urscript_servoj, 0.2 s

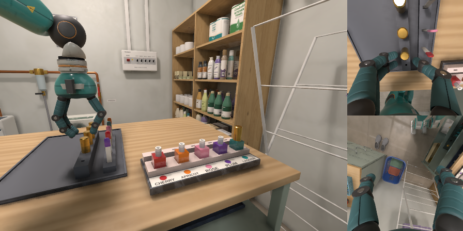R joints 156 -13 116 111 50 98 27, 329 -270 377, 0 0 -100, 0 100 0, 126, tips 0 -75 146, 12 74 147, -12 74 147. L joints 57 123 -71 121 -75 62 -18, 264 505 103, 0 1 -100, 86 -51 -1, 31, tips 0 25 145, 12 -23 146, -12 -23 147. Torso joints 483. Base. Head 45 14. Camera 174 66 239, 68 69 -25, 71 -70 0
servoj([2.7187, -0.2354, 2.0271, 1.9447, 0.8673, 1.7145, 0.4645]) # right
rq_move(0) # right
set_thumb([0.000, -0.075, 0.146]) # right
set_index([0.012, 0.074, 0.147]) # right
set_middle([-0.012, 0.074, 0.147]) # right
servoj([0.9886, 2.1413, -1.2457, 2.1176, -1.3039, 1.0796, -0.3171]) # left
rq_move(193) # left
set_thumb([0.000, 0.025, 0.145]) # left
set_index([0.012, -0.023, 0.146]) # left
set_middle([-0.012, -0.023, 0.147]) # left
set_torso([0.483])
set_base([0.000, 0.000, 0.0000])
set_head([0.7918, 0.2497])

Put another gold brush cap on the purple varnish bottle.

servoj([0.9579, 2.1066, -1.2681, 2.1126, -1.3442, 1.0308, -0.3004]) # left
rq_move(194) # left
set_thumb([0.000, 0.024, 0.144]) # left
set_index([0.012, -0.024, 0.146]) # left
set_base([0.000, 0.000, 0.0003])
set_head([0.7896, 0.2503])
